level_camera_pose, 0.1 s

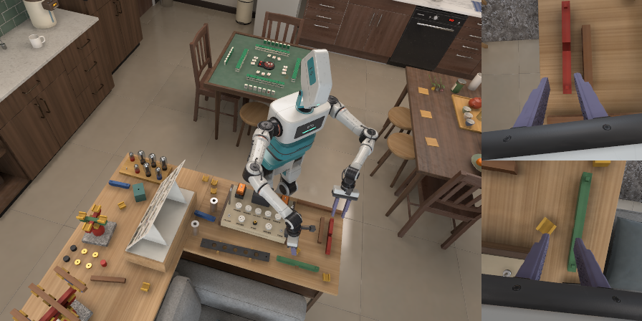R 400 1502 707, 23 97 -5, -25 1 -97, 43. L 659 1493 908, -6 92 -39, -99 0 16, 43. Base. Camera 1605, 7 76 64, 100 -9 0
R600875427523597495475501403043 L665873477494592461401500516043 B500500500

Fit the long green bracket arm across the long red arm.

R597878420521598494474500403043 L661877470489591460403500526043
